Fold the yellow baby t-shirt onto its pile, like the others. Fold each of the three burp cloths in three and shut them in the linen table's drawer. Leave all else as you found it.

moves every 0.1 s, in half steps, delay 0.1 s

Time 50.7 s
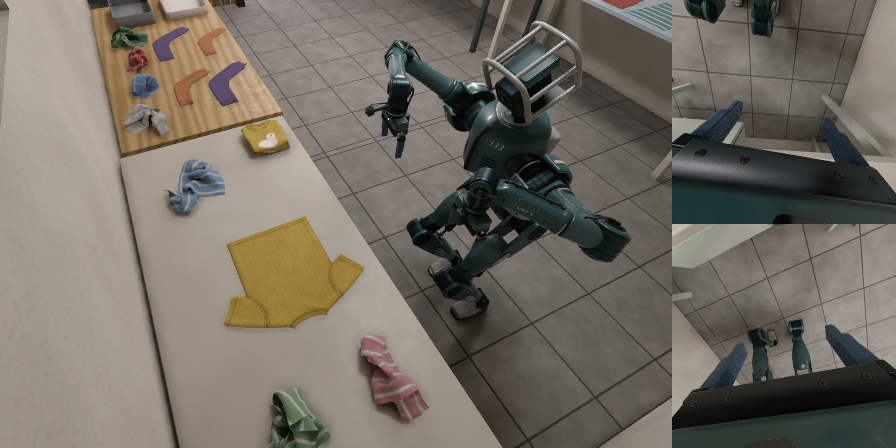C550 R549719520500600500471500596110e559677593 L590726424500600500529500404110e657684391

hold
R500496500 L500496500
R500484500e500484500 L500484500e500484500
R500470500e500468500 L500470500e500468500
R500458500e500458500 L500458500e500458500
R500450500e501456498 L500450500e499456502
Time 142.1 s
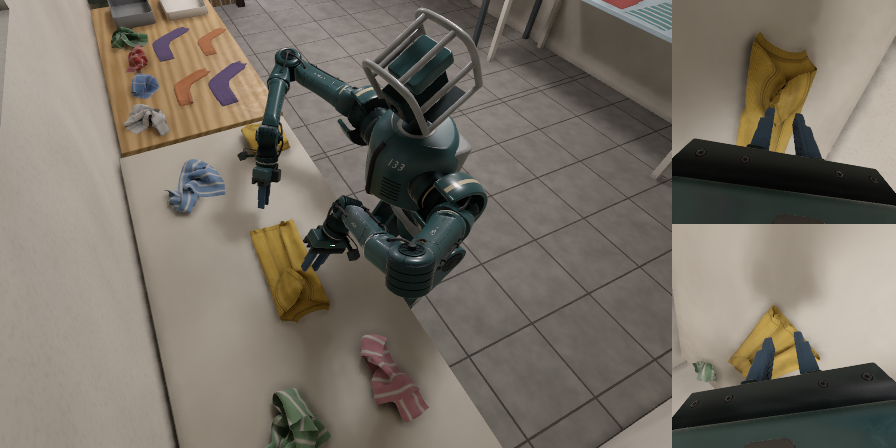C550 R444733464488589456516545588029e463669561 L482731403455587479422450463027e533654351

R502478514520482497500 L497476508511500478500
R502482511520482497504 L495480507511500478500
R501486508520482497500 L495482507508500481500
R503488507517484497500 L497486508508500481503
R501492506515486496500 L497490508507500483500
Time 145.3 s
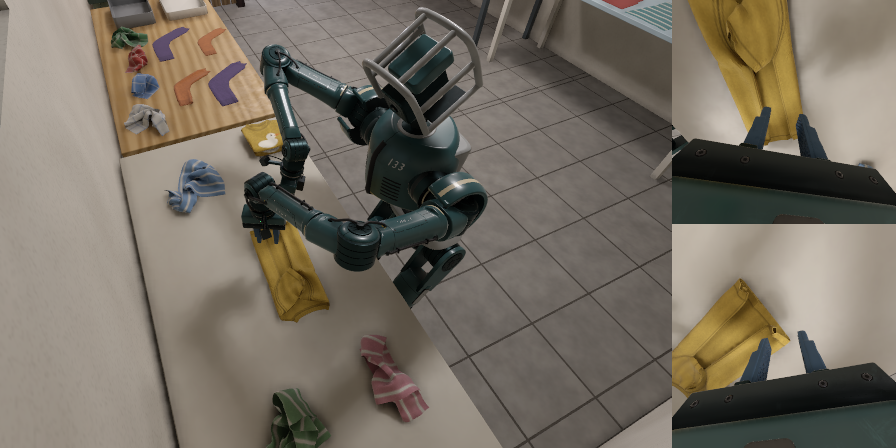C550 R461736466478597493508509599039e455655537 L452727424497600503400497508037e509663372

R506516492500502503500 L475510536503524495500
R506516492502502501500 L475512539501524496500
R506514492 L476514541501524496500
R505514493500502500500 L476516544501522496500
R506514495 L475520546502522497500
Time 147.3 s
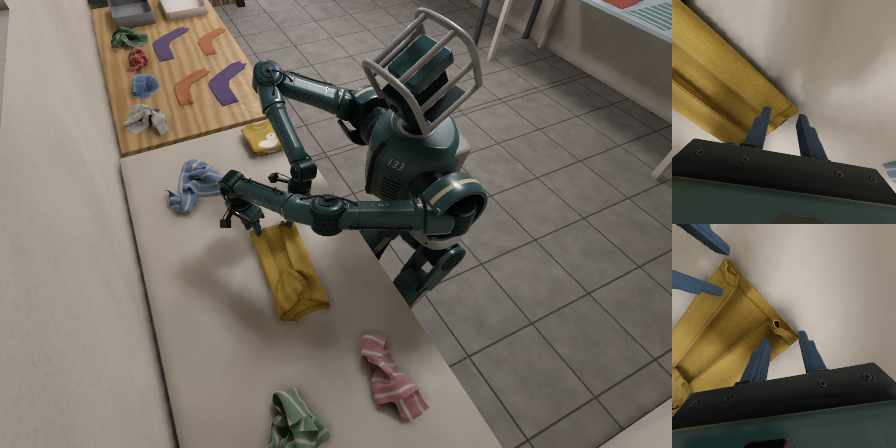C550 R464748461475597497514507599039e451659523 L437748449512599504421507561037e495684411

R500508503 L499510502
R500518503 L499520502
R500522503 L499524502
R499520502 L497522500
R500514500500500500497 L499516502
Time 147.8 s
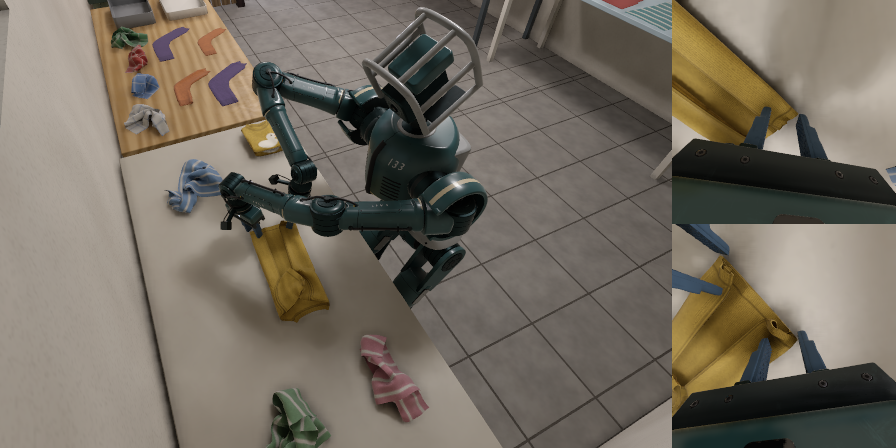C550 R465751461475597496514507599039e450661522 L436751450512599504421507561037e495686412

R500508500500500500509 L499510502
R502506501 L500508500
L500508500
hold
hold
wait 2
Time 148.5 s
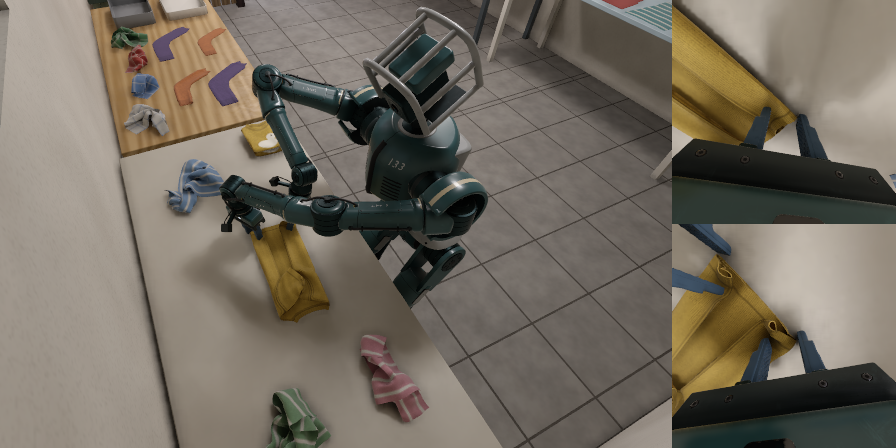C550 R465752461475597496514507599037e450662522 L436754450512599503421507561037e495687413

L500506500
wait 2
R502506501501500498495 L500506500500500500495
R500506500 L501506498
R500506497502500501493 L504506498500500500491
R500506497 L504506498
R500506497501500498493 L502506497503500500494
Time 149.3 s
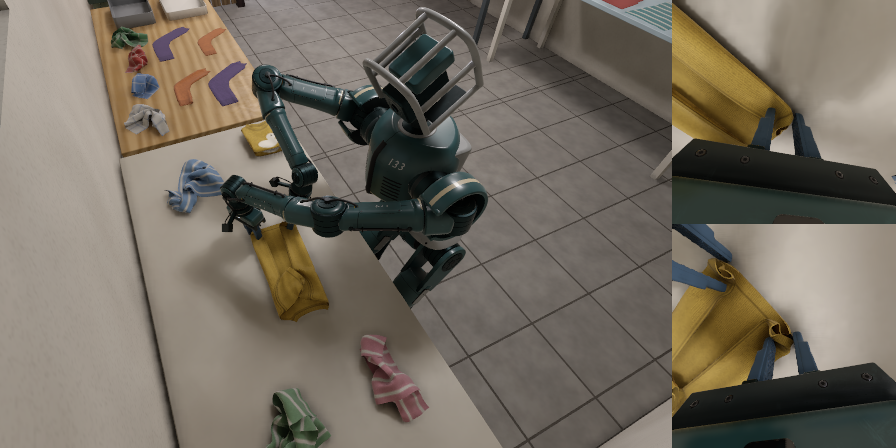C550 R465752460474597496514507599026e450662521 L437754449512599503421508561025e495687412

R500506497 L504506498
R500508497501500498493 L504506498500500500493
R498506496 L504506498500500500500
R500506497503500500495 L502508497502500501495
R498506496 L505506496
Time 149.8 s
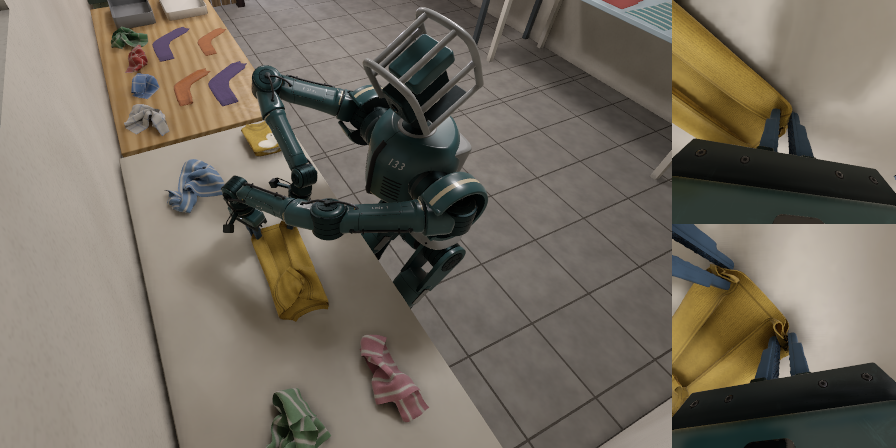C550 R464752459475597496514508599010e450662520 L438753449512599503421507561010e495687410

R500508497501500498495
R499506494 L502506497500500500495
L503506495
R500506497 L502508497
hold
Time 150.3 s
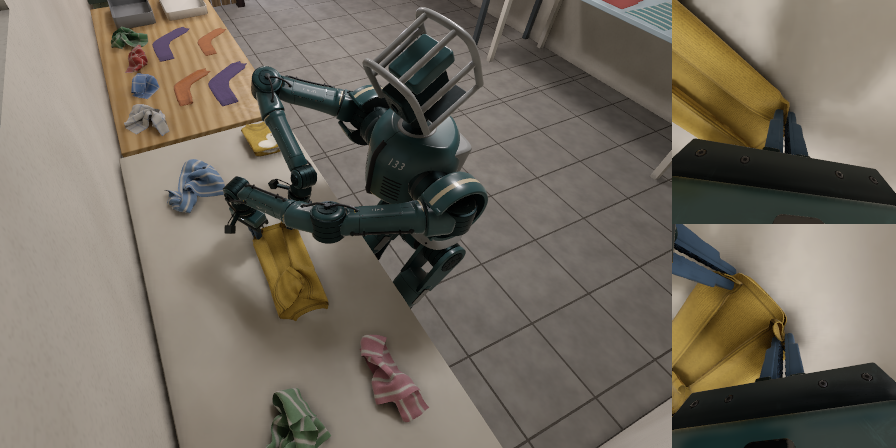C550 R464752458475597496514507599006e450662519 L439753448511599504421507561005e495686407

L501506498
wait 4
L501508498
hold
hold
R501500496501498498500 L502500494500504500500
R504492491503494500500 L504492491500506500500
R504486488503492500500 L505486486502506501500
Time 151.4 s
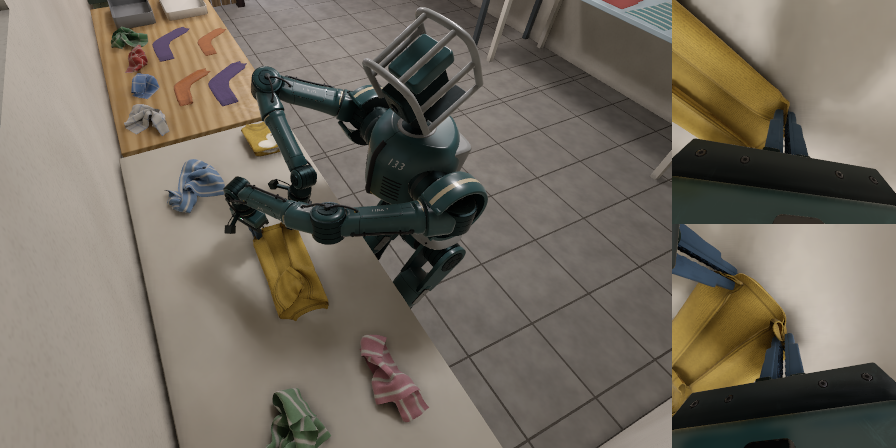C550 R464752458475597496512507599005e450662519 L439753447511599504422506563005e495686406

R505480486502492501500 L505480486502506501500
R508478486502492501500 L505478486500508503500
R508478486504492501500 L506476485500510503500
R507476483504492501500 L507476483500510503500
R507476480502490501500 L508474481502510501500
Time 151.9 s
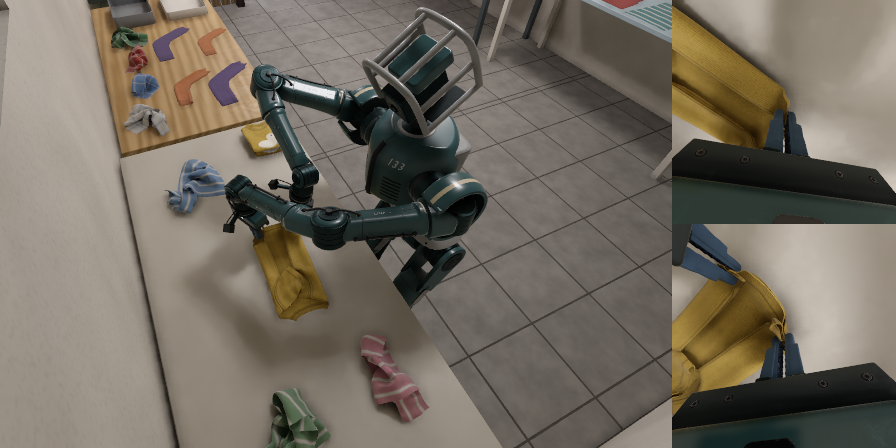C550 R466746454475597498505504600005e451659515 L441747443509599504427504568004e496682399

R507476480502490501500 L508474481502510501500
R508474479503490500500 L509474480500510503500
R509474477504490501500 L509474477502512504500
R510474475504488501500 L510472475502512504500
R513472475504486501500 L510472475502512504500e510480468
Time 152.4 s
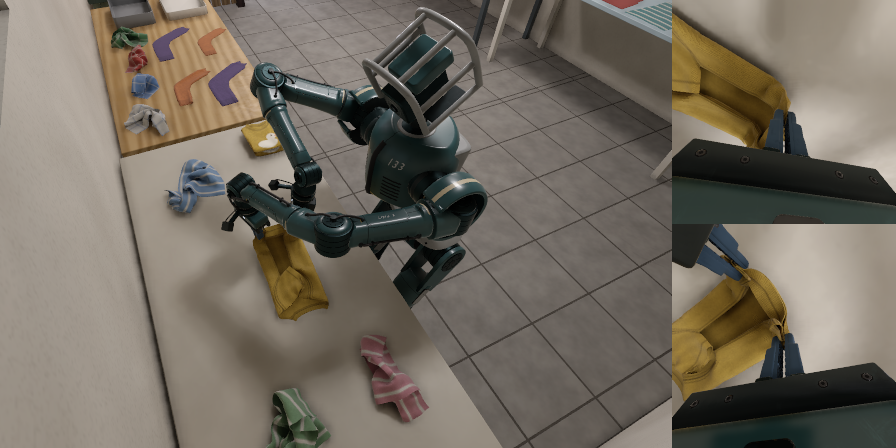C550 R468739448474597498495501600005e452655511 L443740438507600504434501575004e498678391

R511470474504486501500 L511472474505514503500e517474463
R512470472506486502500 L512470469507516505500e517480458
R513468468508486503500 L513468468507516505500
R513466465508484503500 L514466466507516505500
R514466463506484502500 L514466466508516506500
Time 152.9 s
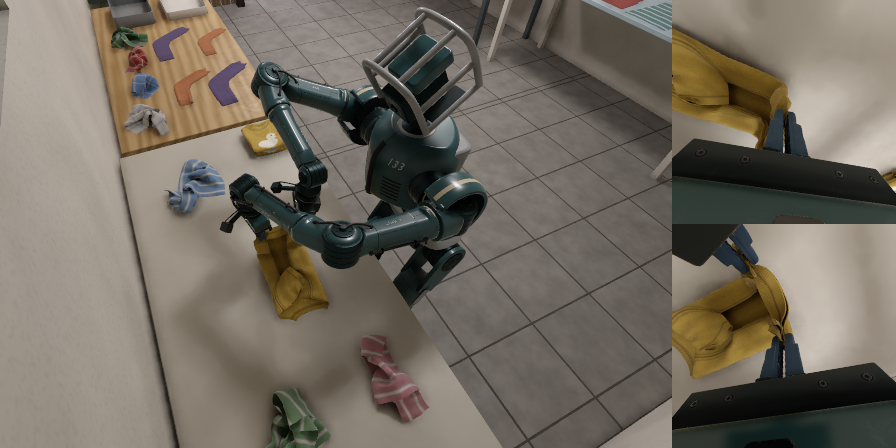C550 R472731440473596500482495598005e455650503 L446732430504600508445495583004e502673380

R515468464506484502500 L513468465508516506500
R515472464508482503500 L514470463508516506500
R514478463507482505500 L515476462508516506500
R515484462507484505500 L515484462508516506500
R514492463508484503500e520494458 L515494464509516504500
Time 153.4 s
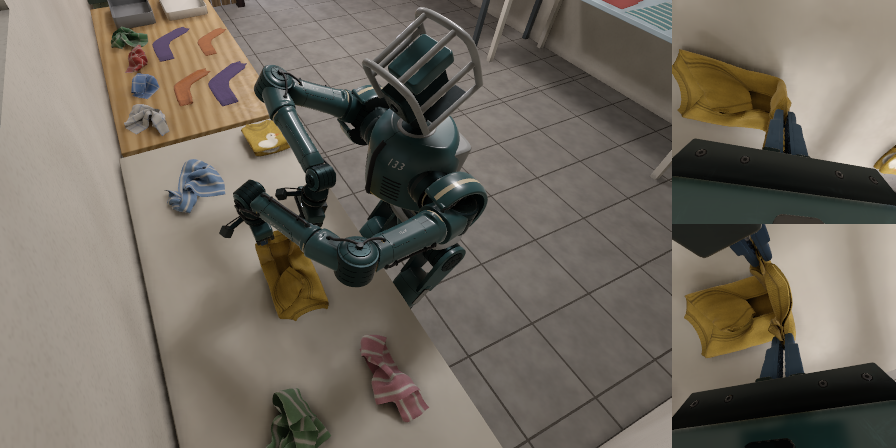C550 R475723430470595502467488594005e459647494 L450724420500599515458486590004e510671368

R515500464507486500500 L514500466509514504500e527506465
R514506466507486500500 L514506466509512504500e530508465
R514512466506488502500 L514512466512512504500e530516465
R514518466506488502500 L514518466512512504500
R513522468507488500500 L513522465512512504500
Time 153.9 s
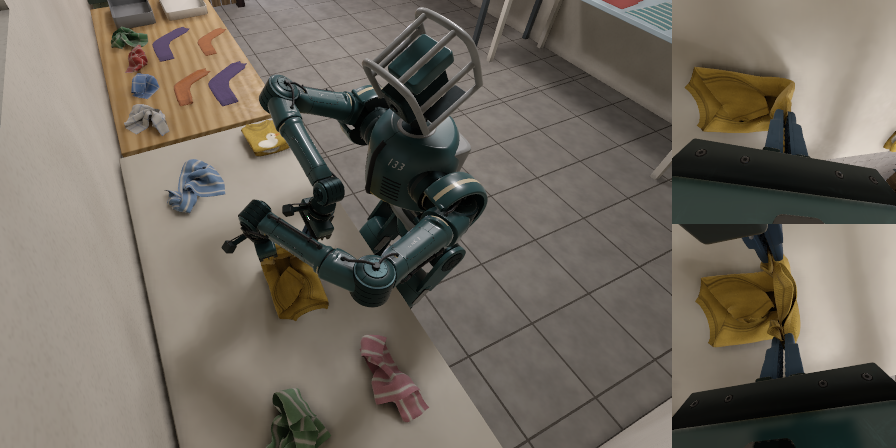C550 R479724421469595504456481588005e463648482 L454725411499597525470475592004e518674358

R513524468507488500500 L513524468510512503500
R513526468506488502500 L512526469510512503500
R512526469506488502500 L512524469510512503500
R512524469507488500500 L512524469512510504500
R512522472507488500500 L512524472510510503500
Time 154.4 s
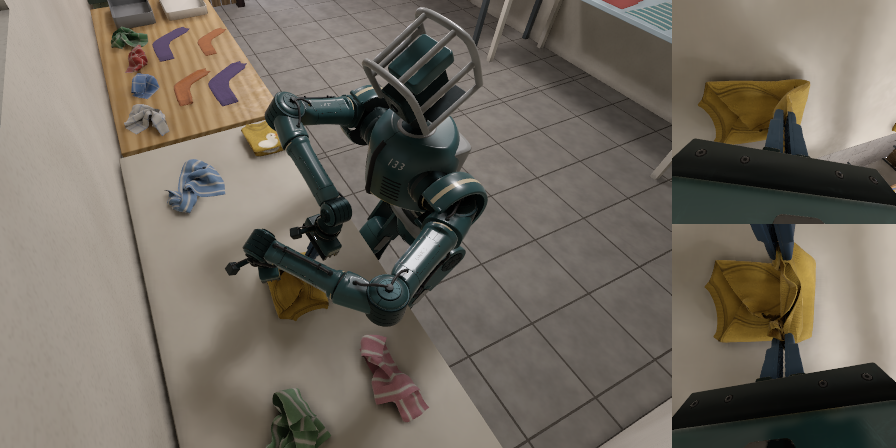C550 R483731412467594507447475581005e468653471 L457732402499594535481465592004e525681350

R512522472507488500500 L512522472510510503500
R511522474507490500500 L510522473509508501500
R511524474507490500500 L511524474509506501500
R510524475506490502500 L510522475509508501500
R510524475506490502500 L510522475509508501500e513510492
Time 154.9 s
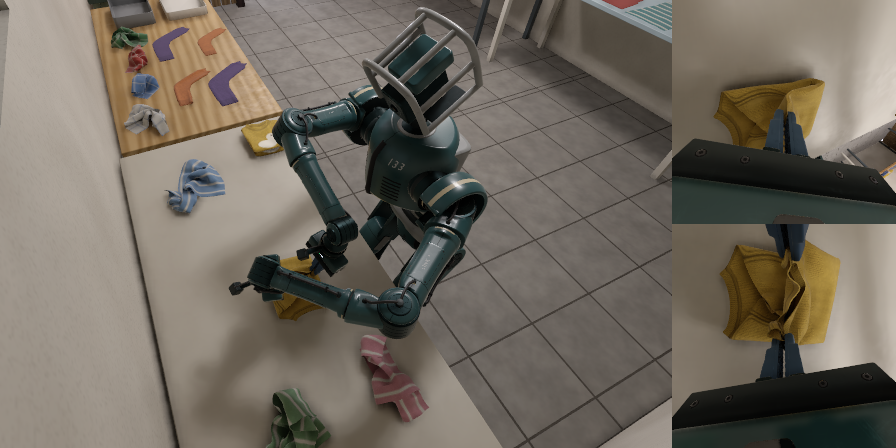C550 R486737404466594511439470573005e473659462 L461738394501590544489457590004e531687346

R509522477504492501500 L509522477509506501500
R508522479504492501500e516526477 L508522479509506501500
R509520480506492499500e511532481 L508522481507506500500
R508520481506492499500e508540481 L507520483507506500500
R509518484504492501500e502550487 L507518483504504501500
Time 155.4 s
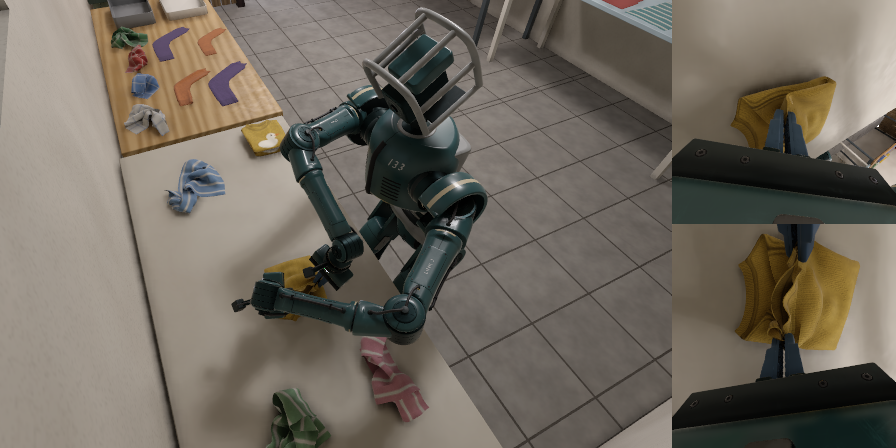C550 R488743399465593513434466567005e477666456 L463744389503586550495450586004e534691344

R505516486503494502500e496562492 L506514485504504501500
R503510492e495548497 L504508491
Re498516499
R500500500500500500500
hold
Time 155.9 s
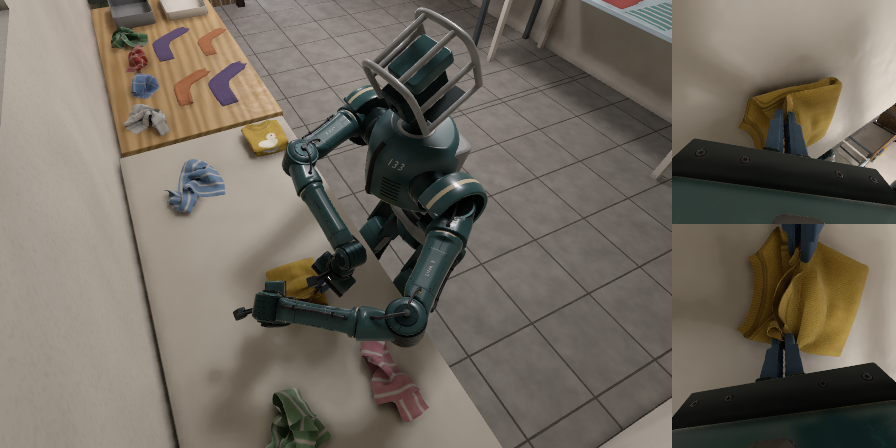C550 R489746396464592514432464564005e477677454 L464747386504585552497448585004e536693344

hold
hold
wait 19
R501502498501500498500 L500502497
R500504497500500497500 L501504496
R501504496498500496500 L502504494
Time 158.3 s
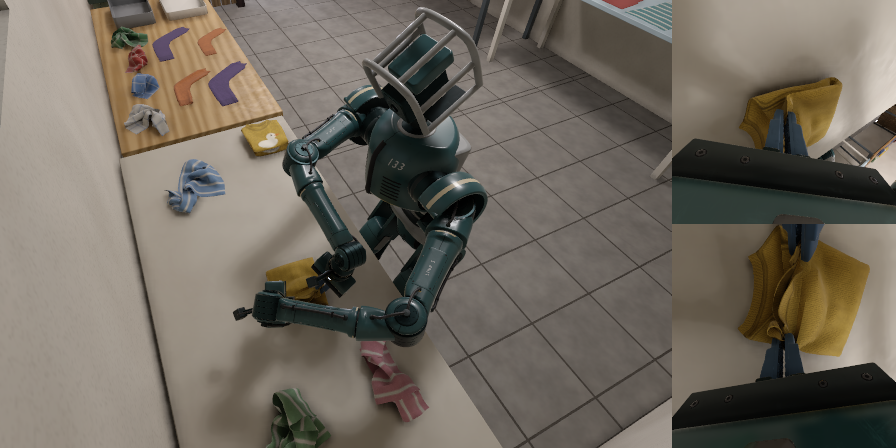C550 R489746396465593514432464564005e477677454 L464747386504585552497448585004e535693344

R502504497499500494500 L502502494
R502504497 L502502494
R502504497500500497519 L502502494500500500520
R501502498
R500498500 L501500498
